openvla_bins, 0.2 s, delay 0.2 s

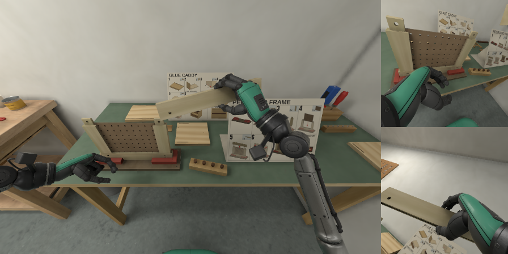R 93 -94 407, -55 -22 81, -20 -90 -38, 43, tips 15 18 124, 24 76 125, 7 76 125, -10 43 55, -22 42 51. L -274 160 450, 74 57 36, -6 59 -81, 24, tips 15 -27 124, 24 -66 126, 7 -67 125, -10 -40 66, -22 -39 60. Base. Head 0 39. Camera 557, 0 -75 -66

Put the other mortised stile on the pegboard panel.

112 125 124 149 133 145 76 128 128 128 128 128 128 128 128 128 128 128 128 128 128 128 128 128 128 128 128 128 65 128 128 128 128 128 128 128 128 128 128 128 128 128 128 128 128 128 128 128 128
